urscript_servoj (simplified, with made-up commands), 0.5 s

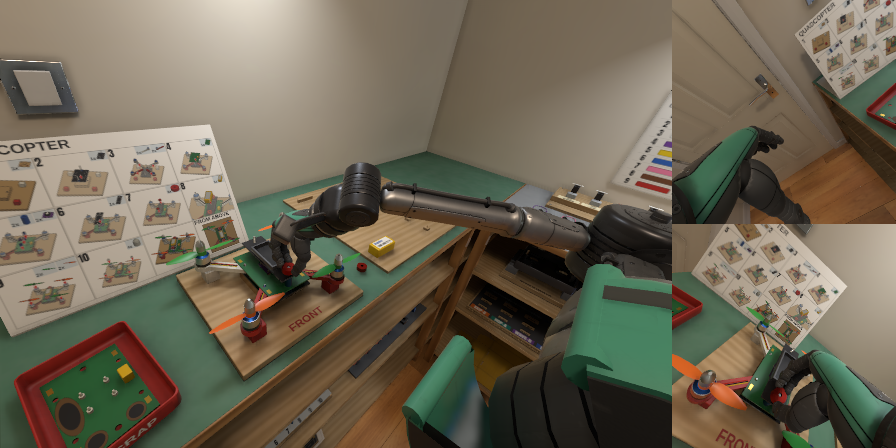R joints 120 97 -110 137 61 -63 47, 435 -306 966, 8 1 -100, 100 0 8, 16, tips 14 32 124, 23 63 125, 6 62 125, -10 43 56, -22 42 51. L joints 53 75 -14 130 74 -94 42, 431 286 1086, 1 0 -100, -100 1 -1, 96, tips 15 12 123, 21 -106 124, 4 -106 125, -13 -107 122, -28 -104 102. Torso joints 228. Base. Head -46 26. Camera 128 -66 1301, 56 -64 -53, -71 -70 10
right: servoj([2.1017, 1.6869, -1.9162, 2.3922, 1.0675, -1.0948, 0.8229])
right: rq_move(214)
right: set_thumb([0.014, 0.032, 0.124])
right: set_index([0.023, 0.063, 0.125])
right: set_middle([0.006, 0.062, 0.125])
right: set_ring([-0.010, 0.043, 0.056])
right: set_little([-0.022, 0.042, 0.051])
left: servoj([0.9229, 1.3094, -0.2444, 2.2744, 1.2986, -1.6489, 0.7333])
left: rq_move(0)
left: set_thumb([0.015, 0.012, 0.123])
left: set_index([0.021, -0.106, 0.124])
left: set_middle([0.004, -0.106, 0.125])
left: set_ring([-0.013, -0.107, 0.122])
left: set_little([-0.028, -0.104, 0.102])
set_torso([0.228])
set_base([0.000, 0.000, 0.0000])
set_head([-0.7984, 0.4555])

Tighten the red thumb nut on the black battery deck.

right: servoj([2.1516, 1.1722, -2.0135, 2.2813, 1.0457, -1.8150, 2.0684])
right: rq_move(252)
right: set_thumb([0.017, 0.051, 0.116])
right: set_index([0.022, 0.052, 0.121])
right: set_middle([0.005, 0.054, 0.122])
right: set_ring([-0.011, 0.043, 0.056])
right: set_little([-0.021, 0.041, 0.051])
left: servoj([0.9414, 1.3193, -0.2693, 2.2732, 1.3029, -1.6385, 0.7372])
set_head([-0.7958, 0.4548])
